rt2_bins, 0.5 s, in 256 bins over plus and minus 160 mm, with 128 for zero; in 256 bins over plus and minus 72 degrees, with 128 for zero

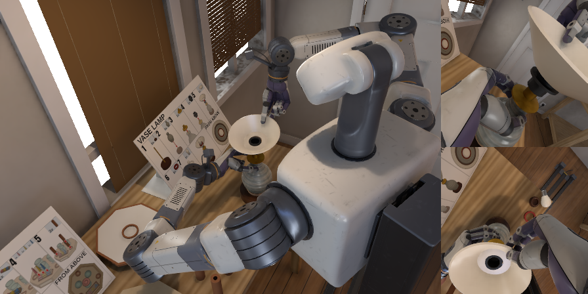R 471 -156 292, -25 70 -67, 26 -62 -74, 0, tips 15 41 125, 24 54 125, 6 54 125, -10 43 56, -22 42 51. L 453 -93 157, -60 -73 -31, -77 64 0, 36, tips 15 -21 124, 24 -69 126, 6 -73 126, -10 -43 56, -22 -42 51. Base. Camera -247 485 1066, 62 -40 -67, -61 -79 -9

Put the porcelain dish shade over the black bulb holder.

0 129 126 115 137 131 128 255 128 128 128 128 128 128 128 128 128 128 128 128 128 128 128 128 128 128 128 128 128 200 128 128 128 128 128 128 128 128 128 128 128 128 128 128 128 128 128 128
